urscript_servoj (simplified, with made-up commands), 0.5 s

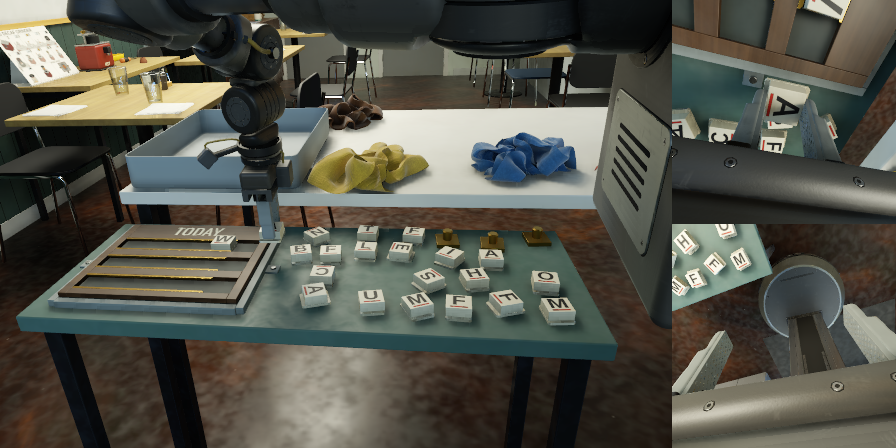R joints 122 -6 -85 118 -75 28 -141, 315 42 330, 0 0 -100, 0 -100 0, 110. L joints 94 74 -117 89 -63 0 24, 445 593 70, 9 1 -100, 99 14 9, 33. Torso joints 692. Base. Camera -294 274 437, 87 24 -42, 25 -97 -5
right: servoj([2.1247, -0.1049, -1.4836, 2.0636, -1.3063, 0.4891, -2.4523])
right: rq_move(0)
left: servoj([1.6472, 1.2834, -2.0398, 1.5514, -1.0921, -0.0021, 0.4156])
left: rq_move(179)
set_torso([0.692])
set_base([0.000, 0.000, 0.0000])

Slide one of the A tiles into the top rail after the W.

left: servoj([1.5961, 1.2721, -2.0439, 1.3253, -1.0126, 0.0894, 0.1974])
left: rq_move(254)
set_base([0.000, 0.000, 0.0001])
